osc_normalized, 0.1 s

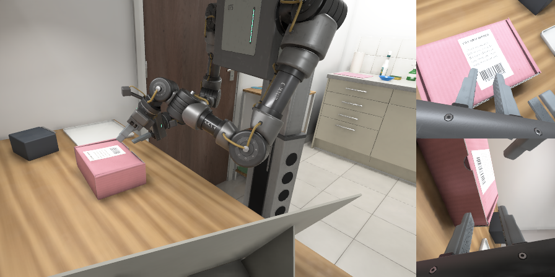R 475 -118 94, 95 22 -24, 24 5 97, 38. L 526 -17 139, 62 -25 -75, -38 -92 -1, 25. Base. Camera 611 764 468, -42 -82 -40, -90 43 6

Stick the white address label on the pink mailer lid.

[-0.021, -0.090, 0.105, -0.007, 0.042, 0.001, -0.10, -0.041, 0.099, 0.094, -0.002, -0.005, 0.051, -0.04, 0.000, 0.000, 0.000]
